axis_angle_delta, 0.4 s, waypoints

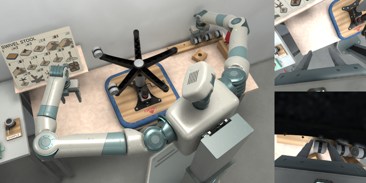R 648 -595 55, 6 -1 -100, -28 -96 -1, 64. L 545 412 408, 0 0 -100, -52 -86 0, 74. Base. Camera -286 512 1784, 42 -26 -87, -58 -82 -4

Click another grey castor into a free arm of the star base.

right position: 0.0 0.0 0.0; rotation: 0.29 0.96 0.02 0.1; gripper: 1.9
left position: 0.0 0.0 0.0
base: 0.0 0.0 0.0
